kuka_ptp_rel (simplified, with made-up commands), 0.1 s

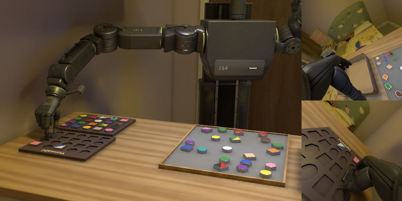R joints 63 96 -86 75 100 -32 -1, 402 -679 24, 0 0 -100, 92 -38 0, 14, tips 13 21 105, 12 57 106, 6 37 56, -8 35 50, -18 34 45. L joints 145 24 -115 95 106 -72 65, 510 56 373, 0 0 -100, -100 0 0, 81, tips 13 10 103, 18 -89 104, 3 -90 105, -11 -90 102, -24 -88 86. Torso joints 619. Base. Camera 1631 -426 415, -97 5 -23, 5 100 1

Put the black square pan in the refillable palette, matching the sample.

R: PTP_REL {A1 0.00, A2 -0.04, A3 0.00, A4 -0.06, A5 0.03, A6 -0.01, A7 -0.04}
R: SET_thumb({thumb_x 0.0, thumb_y -3.0, thumb_z 0.0})
R: SET_index({index_x 0.0, index_y 3.0, index_z 0.0})
L: PTP_REL {A1 -0.02, A2 -0.04, A3 0.00, A4 -0.05, A5 0.01, A6 0.00, A7 -0.02}
